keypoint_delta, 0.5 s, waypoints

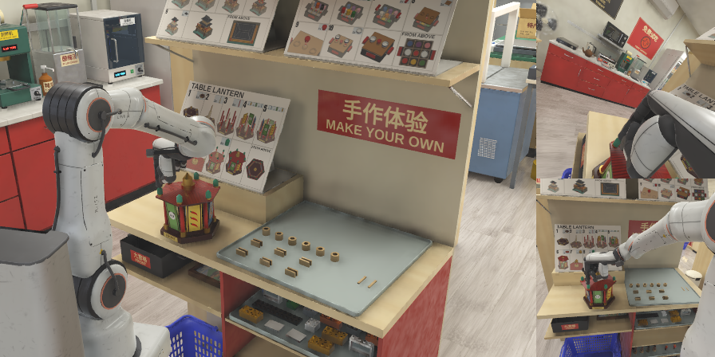R -311 659 1509, -24 94 24, -41 -32 85, 0, tips 30 62 114, 24 69 177, 9 62 106, -14 57 94, -31 55 85. Base. Camera 831, 0 39 92, 100 0 0

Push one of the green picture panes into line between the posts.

R498469501503502496499499504t500501500i500500500m500500501r500499500l500500501 B500500500
